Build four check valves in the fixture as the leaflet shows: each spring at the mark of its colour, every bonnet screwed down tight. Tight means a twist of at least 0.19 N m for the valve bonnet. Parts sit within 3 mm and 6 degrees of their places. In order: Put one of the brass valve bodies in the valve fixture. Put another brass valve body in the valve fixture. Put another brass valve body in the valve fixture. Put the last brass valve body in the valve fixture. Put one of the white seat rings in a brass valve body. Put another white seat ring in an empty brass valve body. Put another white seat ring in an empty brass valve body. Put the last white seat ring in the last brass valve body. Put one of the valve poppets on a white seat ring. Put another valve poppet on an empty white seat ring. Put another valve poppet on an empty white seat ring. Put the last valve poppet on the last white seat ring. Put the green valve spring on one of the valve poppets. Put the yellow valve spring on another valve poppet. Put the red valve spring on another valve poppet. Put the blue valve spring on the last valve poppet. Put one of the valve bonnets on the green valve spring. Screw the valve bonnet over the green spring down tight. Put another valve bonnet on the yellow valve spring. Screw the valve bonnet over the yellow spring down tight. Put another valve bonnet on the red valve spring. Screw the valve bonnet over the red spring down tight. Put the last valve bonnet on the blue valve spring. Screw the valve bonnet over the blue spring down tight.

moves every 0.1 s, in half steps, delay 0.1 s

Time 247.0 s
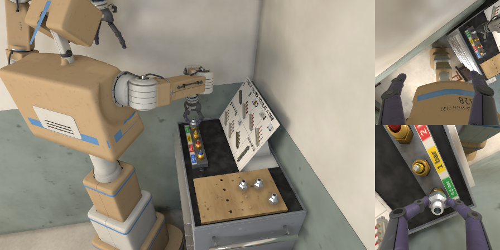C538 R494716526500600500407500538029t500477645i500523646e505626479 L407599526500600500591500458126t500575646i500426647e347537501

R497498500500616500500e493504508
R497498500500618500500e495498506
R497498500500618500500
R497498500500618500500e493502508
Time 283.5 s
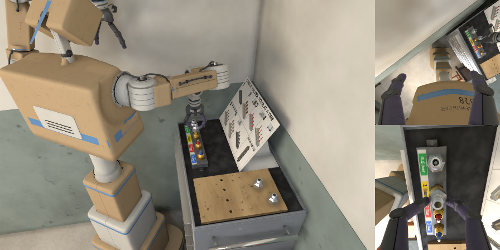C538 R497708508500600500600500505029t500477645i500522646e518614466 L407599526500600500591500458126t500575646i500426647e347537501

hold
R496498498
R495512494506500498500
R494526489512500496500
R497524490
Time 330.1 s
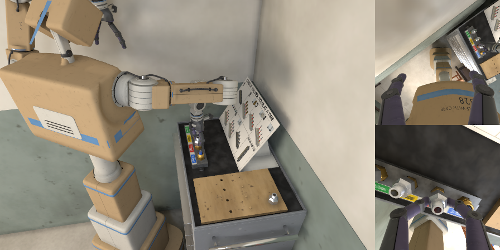C538 R499716490499600500533500406029t500478645i500523646e523622450 L407599526500600500591500458126t500575646i500426647e347537501

R496498498499624498500
R496498498499622498500e498506501
R496498498500622500500
R498498497500622500500
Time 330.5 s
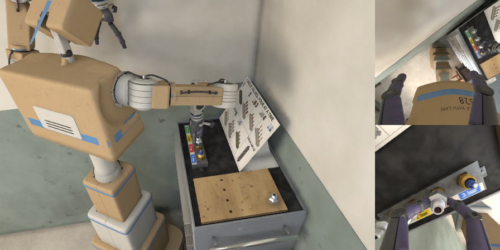C538 R499716490500600500450500413029t500477645i500523646e523624449 L407599527500600500591500458126t500575646i500426647e348537501

R498498497500622500500
R496498498500624500500e499496506
R496498498500624500500
R496498498500620500500
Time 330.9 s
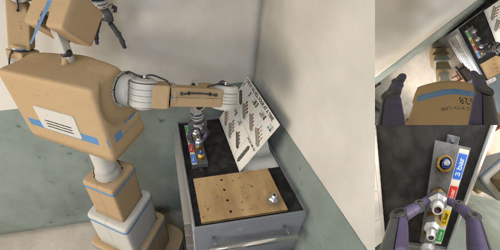C538 R499716489500600500401500484029t500477645i500523646e523625448 L407599526500600500591500458126t500575646i500426647e347536501

R496498498500622500500e500500503
R496498498500622500500e500494507
R496498498500620500500
R496498498501620502500
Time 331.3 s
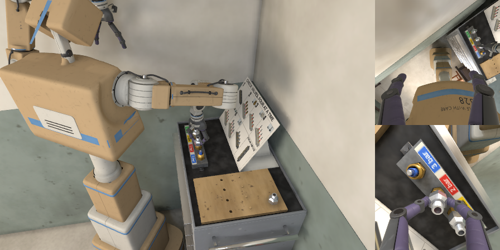C538 R499716489501600500424500565029t500477645i500523646e523624449 L407599526500600500591500458126t500575646i500426647e347537501

R496498498501624502500e498498504
R496498498500622500500
R494498499500624500500
R494498499500622500500e497508502
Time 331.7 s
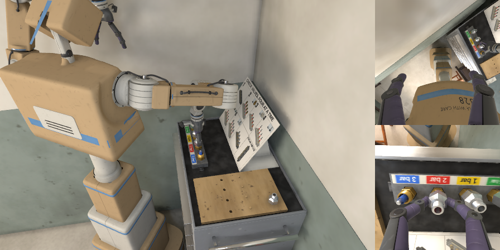C538 R499716489500600500499500600029t500478645i500523646e523624448 L407599526500600500591500458126t500575646i500426647e347537501

R496500498500614500500t500520492i500470487
R496498498500574500500t500507498i500489497
R496496498500530500500t500499500i500501500
Rt500497500i500503500
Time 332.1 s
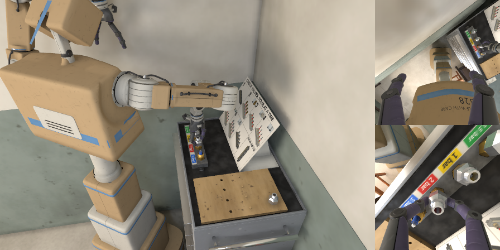C538 R499717489500600500567500574030t500477645i500524646e523626448 L407599526500600500591500458126t500575646i500426647e347537501

Rt500495500i500504500
Rt500491500i500506500
Ri500506500
Rt500496500i500504500
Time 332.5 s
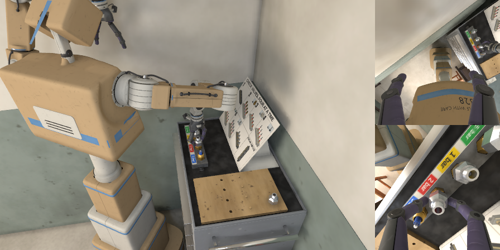C538 R499717489500600500569500572038t500473645i500528646e523626448 L407599526500600500591500458126t500575646i500426647e347537501

hold
hold
Rt500500501
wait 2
R498496497500450500500
R498496497500402500500
